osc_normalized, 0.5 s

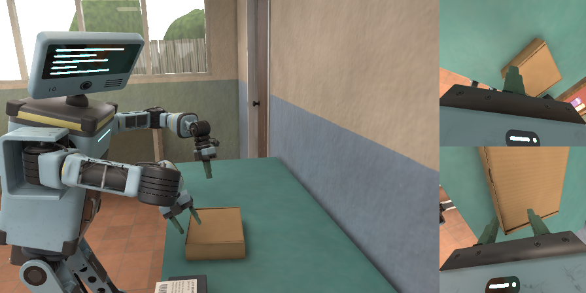R 407 -69 103, 44 0 -90, 90 0 44, 60. L 498 218 179, 13 -26 -96, 49 -82 29, 0. Base. Camera 433 -1147 693, 8 96 -27, 99 -9 -3

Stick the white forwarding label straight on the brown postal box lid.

[-0.040, -0.160, 0.078, 0.003, -0.498, 0.002, 0.06, 0.000, 0.000, 0.000, 0.000, 0.000, 0.000, 1.00, 0.000, 0.000, 0.000]
